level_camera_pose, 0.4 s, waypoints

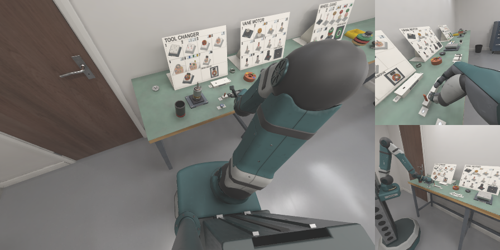R 258 544 551, -37 63 68, 88 0 47, 8, tips 15 30 124, 15 63 125, 7 43 74. Base. Camera 1483, 0 85 52, 100 0 0
R564636388463563568588500547008t500500500i500500500m500500500 B500500500

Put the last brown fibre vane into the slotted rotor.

R560645396460563566586500552008
